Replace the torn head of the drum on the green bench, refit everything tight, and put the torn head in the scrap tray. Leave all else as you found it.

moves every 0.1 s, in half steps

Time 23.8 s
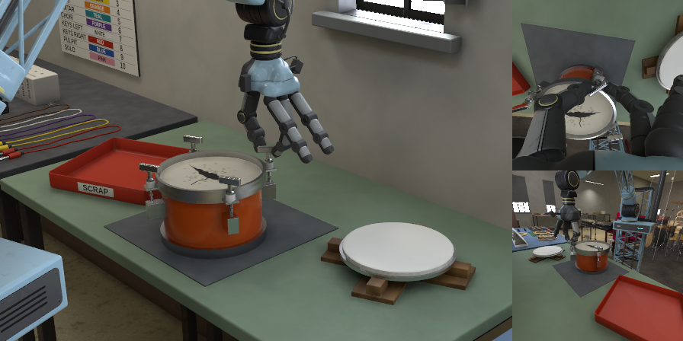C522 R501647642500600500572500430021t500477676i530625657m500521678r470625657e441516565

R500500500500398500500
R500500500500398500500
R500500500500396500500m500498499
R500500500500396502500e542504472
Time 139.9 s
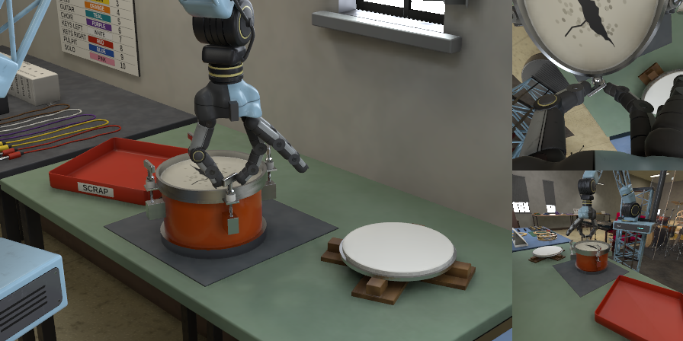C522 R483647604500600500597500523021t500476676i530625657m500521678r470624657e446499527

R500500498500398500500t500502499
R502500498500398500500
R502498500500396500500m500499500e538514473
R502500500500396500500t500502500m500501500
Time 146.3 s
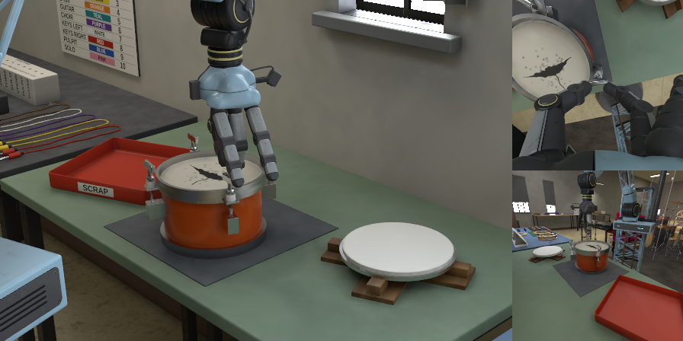C522 R483639604500600500529500404020t500477676i530625657m500521678r470624657e433495532

R502500500500598500500e481500516
R500502500500592500500
R500506500500572500500
R500510500498550500500
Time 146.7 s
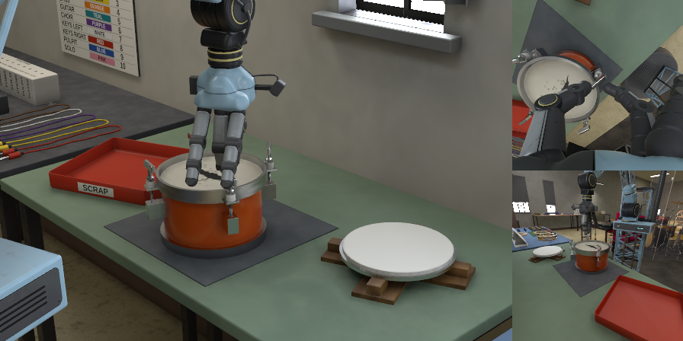C522 R483640604500600501473500404020t500477676i530625657m500521678r470624657e429495535

R500514500498540500500
R500514500500538500500
R500514500500538500500
R500512498500532500500e490504520
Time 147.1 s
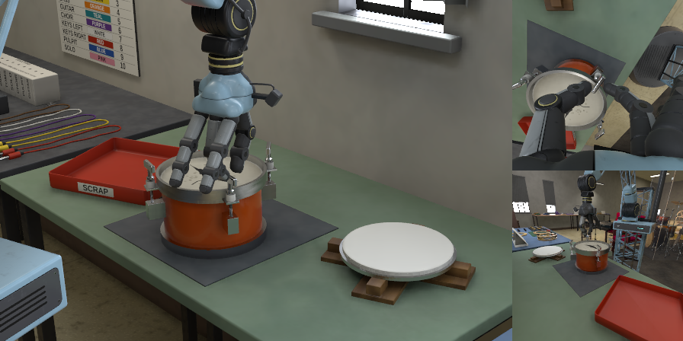C522 R483643604499600500448500415020t500477676i530625657m500521678r470624657e429495538

R500508500500518500500
hold
R500500500
hold
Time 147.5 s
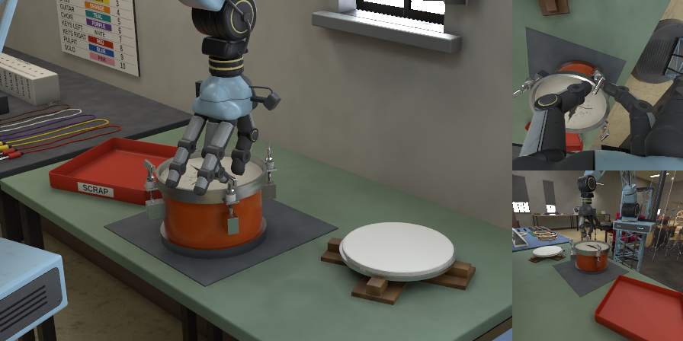C522 R483644604500600500444500417020t500477676i530625657m500521678r470624657e427496540

hold
hold
R500510500500462500500
R500520500500424500500
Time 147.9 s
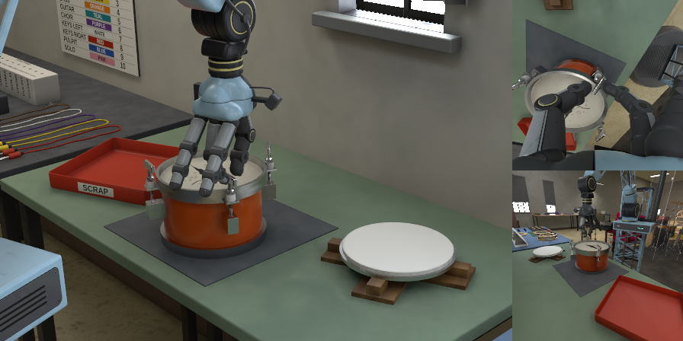C522 R483645604500600500458500409020t500477676i530625657m500521678r470624657e428496540

R502518498500402500500
R502506498500400500500
R500498500500400498500m500499500e526500477
R500500500500400500500
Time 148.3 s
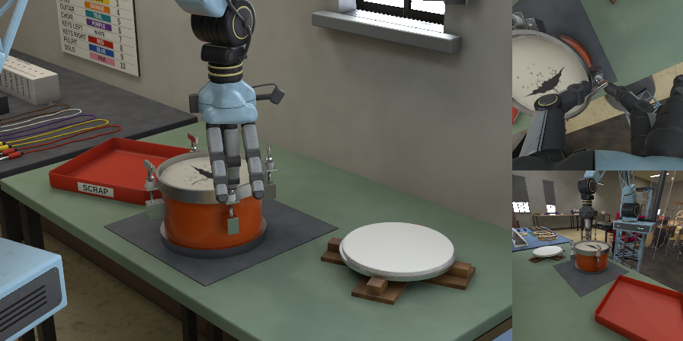C522 R483646604500600500526500403022t500477676i530625657m500522678r470624657e433497537

R502500500500400500500
R502500500500398500500m500498499
R500500500500398500500
R500500500500398500500m500498499
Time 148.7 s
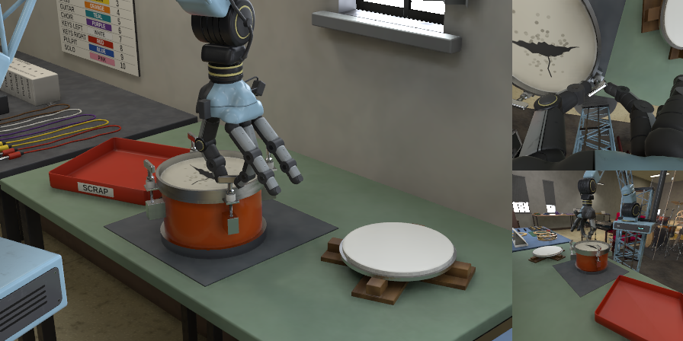C522 R483646604500600500582500443021t500477676i530625657m500521678r470624657e438497533

R500500500500396500500e532506474
R500500500500396500500t500501500m500498500
R502500500500396502500
R500500500500398502500m500498500
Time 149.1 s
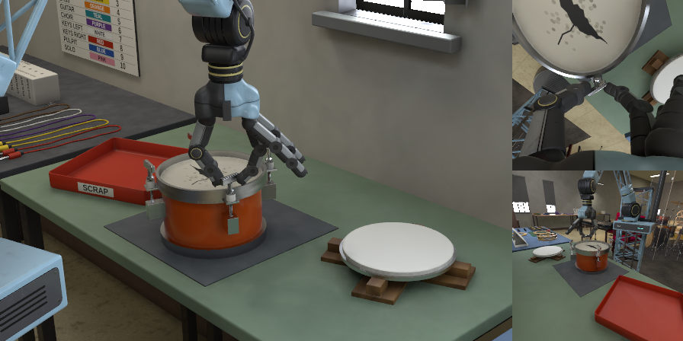C522 R483646604500600500599500512021t500476676i530625657m500521678r470624657e444498528

R500500500500398500500e534510473
R500500498500396500500t500502499
R502500498500396500500
R502500498500396500500m500499500
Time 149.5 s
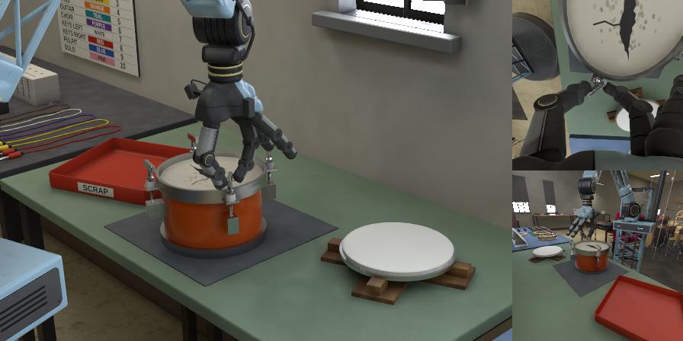C522 R483646604500600500566500575020t500476676i530625657m500520678r470624657e451500523

R502500500500398500500t500502499m500501500e540516472
R502496500500422500500m500501500
R502484500500494500500
R500472500500564500500t500502500
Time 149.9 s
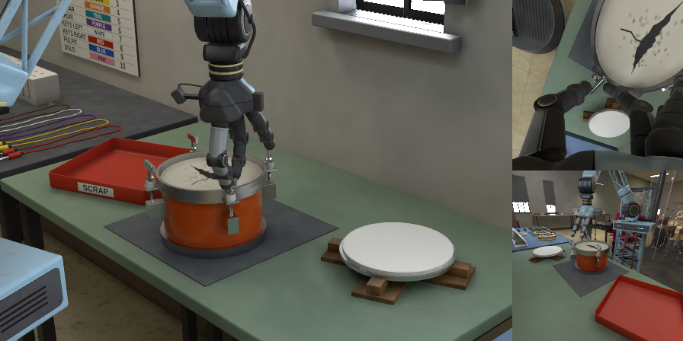C522 R484645604500600500534500594020t500477676i530625657m500520678r470624657e455502519

R498464502500602500500t500502500
R498468500500608502500t500501500e452478515
R500480500500608502500t500499500e462484515
R500492500500604500500e469490518
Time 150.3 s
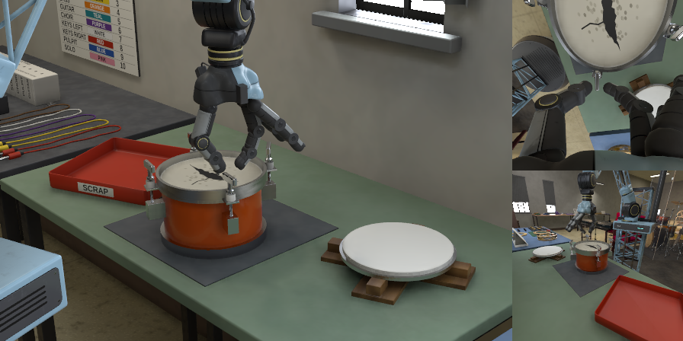C522 R483639604500600500592500540019t500478676i530625657m500520678r470624657e445497522

R500498502500602500500e471492522
R500500500500602500500
R500500500500602500500
R500500500500598500500
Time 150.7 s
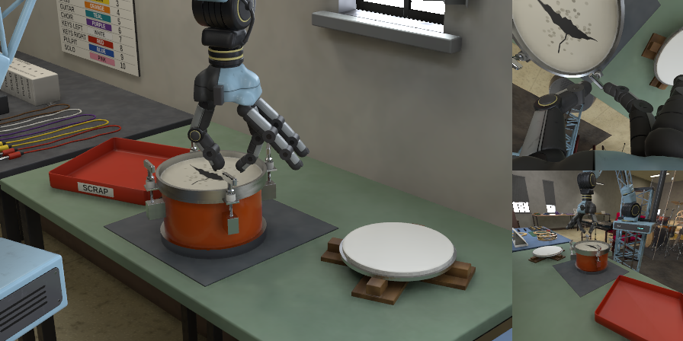C522 R483639604500600500598500479020t500477676i530625657m500520678r470624657e440496527

R498498500500596500500
R500500500500598500500e479496516
R500500500500598500500
R500500500500598500500
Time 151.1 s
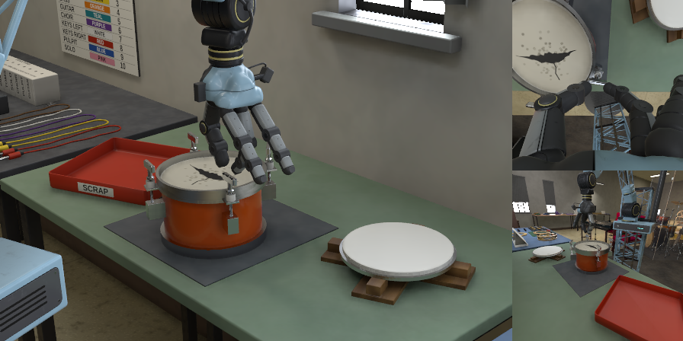C522 R483639604499600500556501417020t500477676i530625657m500520678r470624657e435495530

R500500500500596500500
R500500500500596500500e481500516
R500500500498598500500
R500502500498588500500
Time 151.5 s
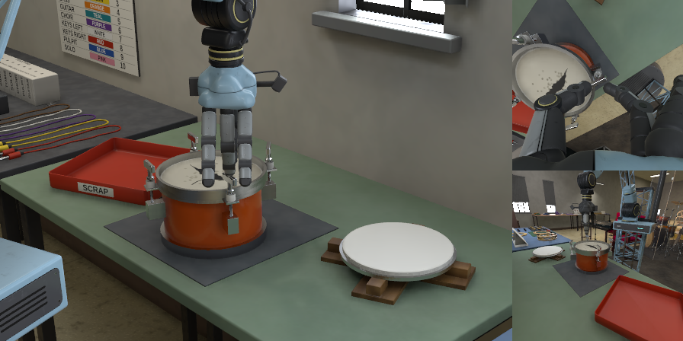C522 R483639604499600500491500400020t500477676i530625657m500520678r470624657e431495534

R498506502500566498500
R500512500500546498500
R500514500500538500500
R500516500500538500500
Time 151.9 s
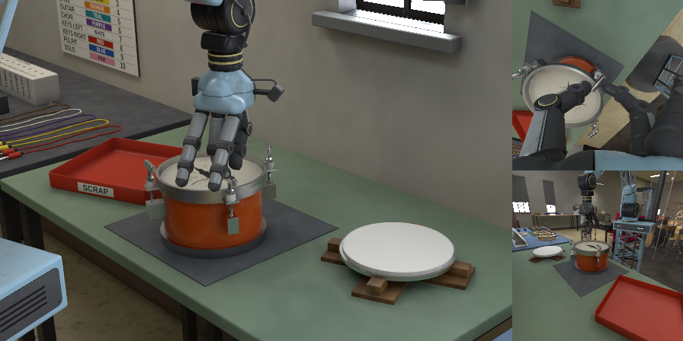C522 R483642604500600500458500409020t500477676i530625657m500520678r470624657e429495537

R500516500500538500500
R500518498500504500500
R500522500500452500500
R500520500500412500500
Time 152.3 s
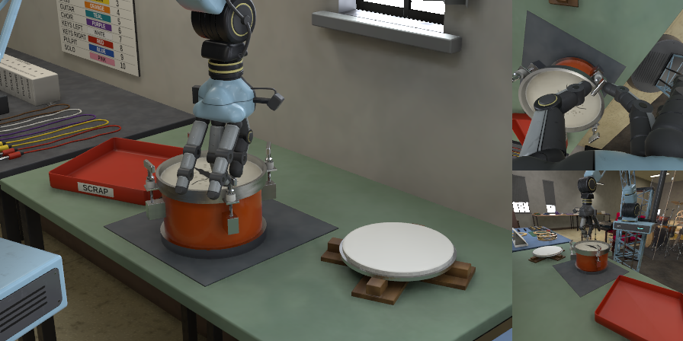C522 R483646604500600500467500405020t500477676i530625657m500521678r470624657e430496539

R500510500500398500500
R500500500500396500500
R502500500500396500500
R502500500500398500500
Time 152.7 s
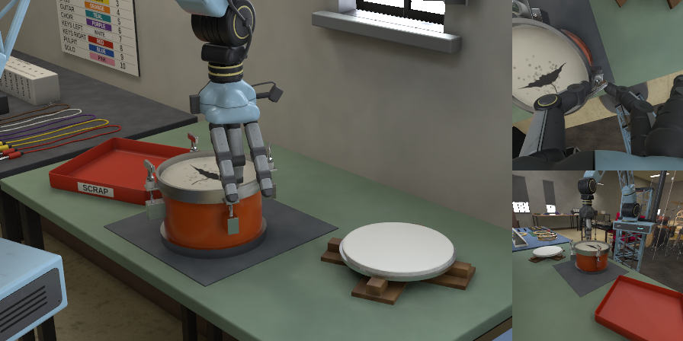C522 R483646604500600500530500404021t500477676i530625657m500522678r470624657e434497536

R500500500500398500500
R500500500500398500500
R500500500500396500500m500498499e530504476
R500500500500398500500
